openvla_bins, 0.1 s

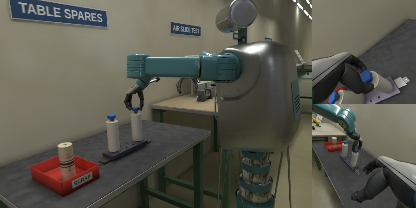R 177 -76 1316, -5 97 -23, -97 1 24, 72, tips 15 3 124, 21 90 126, 4 90 125. L -109 20 1260, 5 98 19, 88 4 -47, 45, tips 16 -17 124, 21 -77 125, 4 -77 125. Camera 472, -5 -98 -19

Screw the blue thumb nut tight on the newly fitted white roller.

128 128 128 128 128 128 193 128 128 128 128 128 128 128 128 128 127 128 128 126 86 120 120 128 128 128 128 128 128 128 128 128
